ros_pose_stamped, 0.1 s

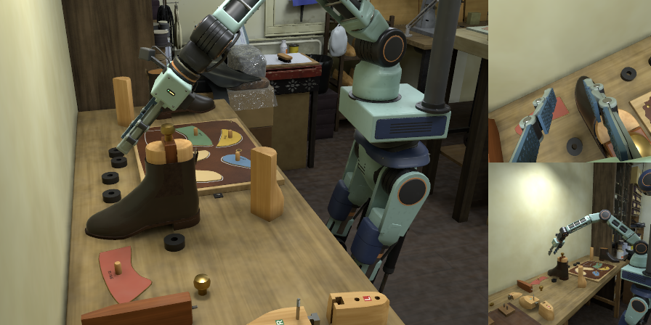R 708 316 250, 65 -6 -76, -8 -100 0, 48. Base. Camera 607 1340 658, -13 -90 -42, -99 14 0
pose: {position: {x: 0.7083, y: 0.3161, z: 0.2503}, orientation: {x: 0.936, y: -0.038, z: 0.349, w: 0.017}}
gripper: {position: 0.0479}
base: {forward: 0.0000, left: 0.0000, turn_left: 0.000}

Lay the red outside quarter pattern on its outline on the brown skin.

pose: {position: {x: 0.7123, y: 0.3657, z: 0.2255}, orientation: {x: 0.936, y: 0.026, z: 0.352, w: -0.010}}
